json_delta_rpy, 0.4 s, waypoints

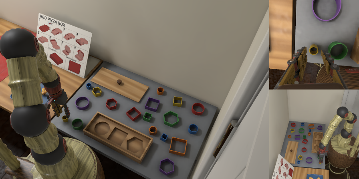R 332 180 70, -1 -1 -100, 0 -100 1, 42. Base. Camera -272 -452 1253, 59 21 -78, 34 -94 0

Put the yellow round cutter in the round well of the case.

{"arm": {"position": {"x": 1.1, "y": 1.3, "z": -26.1}, "rotation": {"roll": 0.2, "pitch": -0.2, "yaw": 0.0}}, "base": {"forward": 0.0, "left": -0.1, "turn_left": 0.0}}
